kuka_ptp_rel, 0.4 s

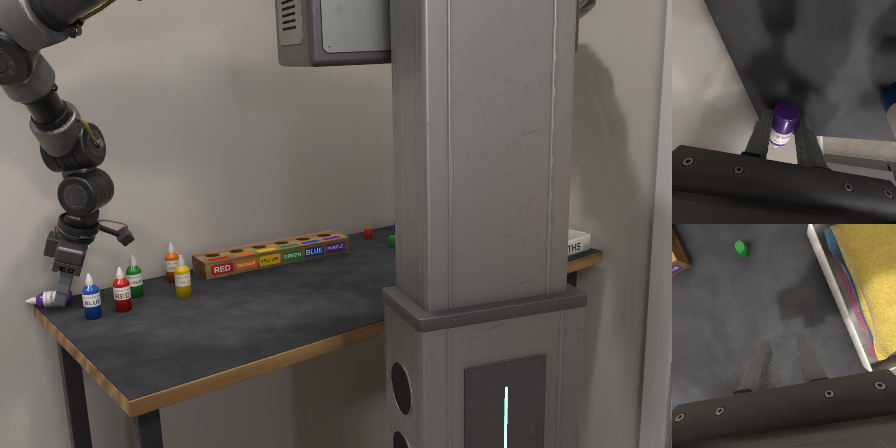R joints 78 33 -115 111 -59 -32 160, 454 -221 128, 21 1 -98, 7 -100 0, 30. L joints 63 51 -115 78 -38 -31 22, 486 523 22, 23 31 -92, -97 12 -21, 27. Torso joints 870. Base. Camera -845 392 425, 93 -27 -23, -29 -96 -4

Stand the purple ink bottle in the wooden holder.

L: PTP_REL {A1 2.26, A2 1.66, A3 0.23, A4 3.58, A5 -2.74, A6 -1.02, A7 1.30}
L: GRIP(23.5)
